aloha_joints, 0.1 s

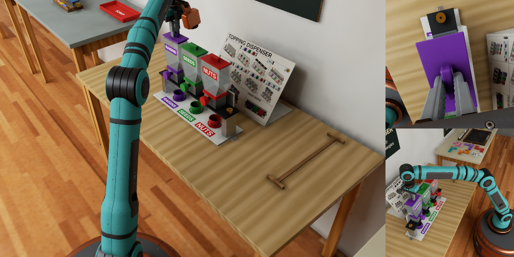R joints -42 25 53 0 101 128, 675 556 350, 2 1 -100, 100 7 2, 13. Base. Camera -52 -683 1000, 41 65 -64, 82 -56 -4
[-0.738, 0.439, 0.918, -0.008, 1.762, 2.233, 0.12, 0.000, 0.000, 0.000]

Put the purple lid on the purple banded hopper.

[-0.738, 0.442, 0.901, -0.008, 1.776, 2.232, 0.00, 0.000, 0.000, 0.000]
